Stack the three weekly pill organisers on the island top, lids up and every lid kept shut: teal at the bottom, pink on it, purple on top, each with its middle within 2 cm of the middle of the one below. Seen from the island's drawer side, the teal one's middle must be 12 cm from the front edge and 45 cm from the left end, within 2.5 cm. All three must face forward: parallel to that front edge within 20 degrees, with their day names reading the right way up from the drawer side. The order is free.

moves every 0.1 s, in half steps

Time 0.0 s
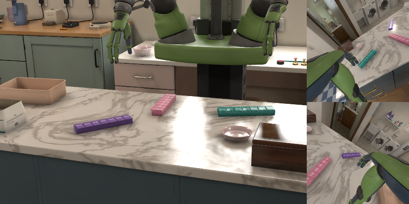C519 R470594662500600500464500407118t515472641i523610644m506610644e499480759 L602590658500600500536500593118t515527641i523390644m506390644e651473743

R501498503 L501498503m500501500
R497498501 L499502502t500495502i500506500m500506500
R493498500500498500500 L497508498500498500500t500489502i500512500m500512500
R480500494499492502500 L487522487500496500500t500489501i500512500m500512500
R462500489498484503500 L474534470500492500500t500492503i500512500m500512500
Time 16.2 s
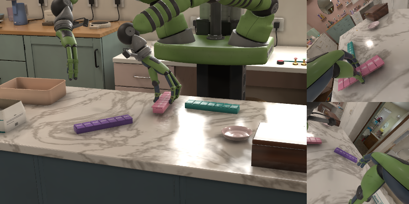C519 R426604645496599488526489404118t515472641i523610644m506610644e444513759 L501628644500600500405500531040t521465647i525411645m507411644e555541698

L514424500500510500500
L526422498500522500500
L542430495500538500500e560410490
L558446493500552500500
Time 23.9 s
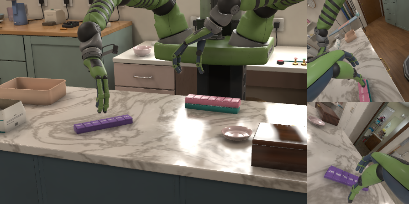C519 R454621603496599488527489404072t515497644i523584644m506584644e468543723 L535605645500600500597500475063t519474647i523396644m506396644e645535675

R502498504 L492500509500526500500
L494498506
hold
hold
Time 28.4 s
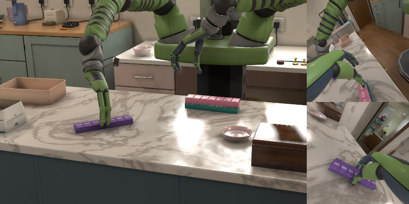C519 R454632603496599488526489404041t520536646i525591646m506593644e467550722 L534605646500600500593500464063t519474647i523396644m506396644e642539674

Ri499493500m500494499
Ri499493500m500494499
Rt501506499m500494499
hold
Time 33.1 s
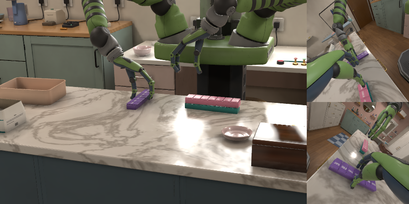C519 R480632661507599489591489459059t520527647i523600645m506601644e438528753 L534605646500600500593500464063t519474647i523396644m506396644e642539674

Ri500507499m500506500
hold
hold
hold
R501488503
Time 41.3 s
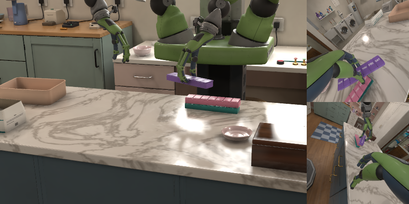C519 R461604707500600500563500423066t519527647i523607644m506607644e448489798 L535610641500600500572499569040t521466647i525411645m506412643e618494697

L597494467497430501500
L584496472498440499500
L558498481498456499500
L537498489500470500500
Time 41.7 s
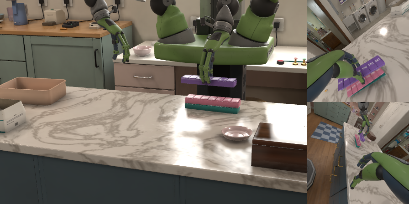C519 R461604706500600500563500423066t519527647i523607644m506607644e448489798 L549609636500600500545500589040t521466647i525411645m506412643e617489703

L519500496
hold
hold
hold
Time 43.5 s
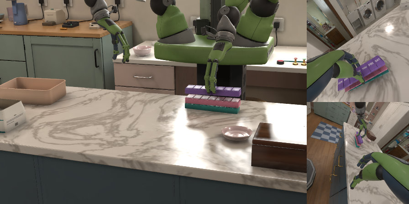C519 R460604706500600500563500423066t519527647i523607644m506607644e448489798 L551617636500600500539500592040t521466647i525411645m506412643e615493699

L501524503
hold
hold
hold
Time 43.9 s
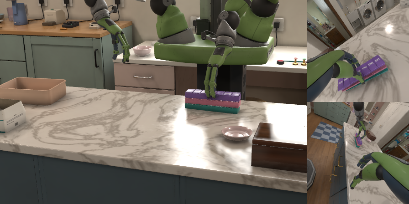C519 R461604707500600500563500423066t519527647i523607644m506607644e448489798 L551622636500600500539500592040t521466647i525411645m506412643e615495697

hold
Lt500497500i500504500m500502500
L502498501t500499500i500501500m500501500
L502496501t500501500i500499500m500499500
L502494501t500501500i500498500
L502484501t500501500i500498500m500498500
L502472501t500502500i500497500m500497500
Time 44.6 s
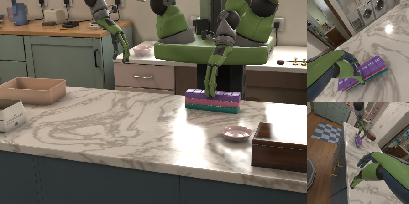C519 R461604706500600500563500423066t519527647i523607644m506607644e448489798 L551621636500600500539500592043t521468647i525410645m506410643e615495697

L504448505t499508501i500494500m500494500
L509426511t497520500i499489499m500490500
L527406528t496530498i498486499m500486500
L546396546t497532496i498487499m500487500
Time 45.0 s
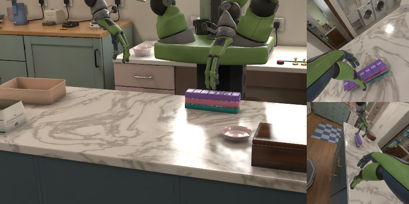C519 R460604706500600500563500423066t519527647i523607644m506607644e448489798 L551612637500600500539500592075t518488647i524397645m506399644e617489703

L575400572t498522496i499494499m500494500
L592412589i500500499m499500500
L595436595t499504499i500503500m500503500
L588460588t499501497i500504500m500504500
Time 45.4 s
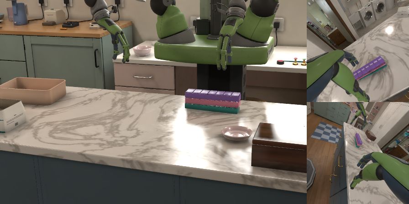C519 R461604707500600500563499423066t519527647i523607644m506607644e448489798 L563598648499600499539501592100t516508646i523393644m506394644e629479718

L566482566t499501498i500504500m500504500
L545494545t499503499i500504500m500504500
Li500504500m500504500
Lt500499500i500504500m500504500
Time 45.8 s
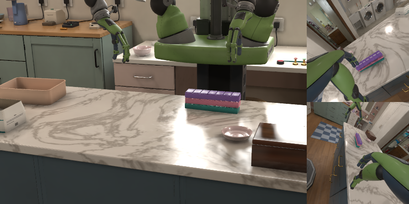C519 R461604707500600500563500423066t519527647i523607644m506607644e448489798 L572595656500600500539500592098t515511643i523398644m506399644e636475726

Lt500503499i500504500m500505500
Lt500499500i500504500m500505500
Lt500503499i500504500m500504500
Lt500498501i500504500m500504500
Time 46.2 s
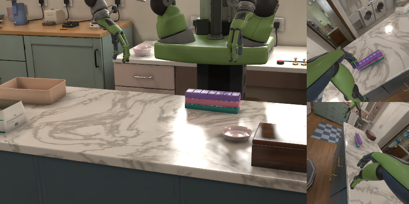C519 R461604706500600500563500423066t519527647i523607644m506607644e448489798 L572595657500600500539500592093t515512643i523403644m506405644e636475727

Lt500502500i500504500m500503500
Lt500497501i500503500
Lt501495499i500502500
Lt501495499
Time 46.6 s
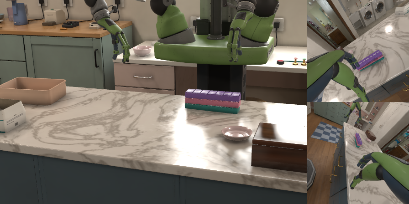C519 R461604706500600500563500423066t519527647i523607644m506607644e448489798 L572595657500600500539500592089t515511644i523408644m506408644e636475727

Lt500499499
hold
hold
hold
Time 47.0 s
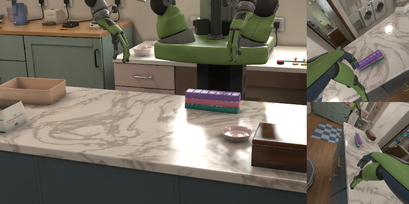C519 R461604706500600500563500423066t519527647i523607644m506607644e448489798 L572595657500600500539500592088t515510643i523408644m506408644e636475727

hold
hold
hold
hold
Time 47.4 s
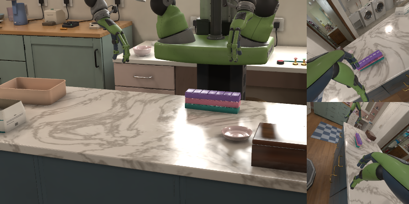C519 R461604706500600500563500423066t519527647i523607644m506607644e448489798 L572595657500600500539500592088t515510643i523408644m506408644e636475727

done
